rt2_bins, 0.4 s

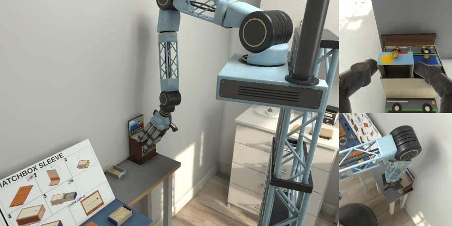R 559 -210 917, 35 -15 -93, 38 93 -1, 57, tips 0 -41 176, 30 106 172, 0 40 178, -30 102 173. Camera 35 1046 1653, 31 -86 -40, -94 -34 1

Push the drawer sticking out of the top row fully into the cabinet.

0 124 129 128 128 128 128 149 128 128 128 128 136 123 128 128 128 128 138 122
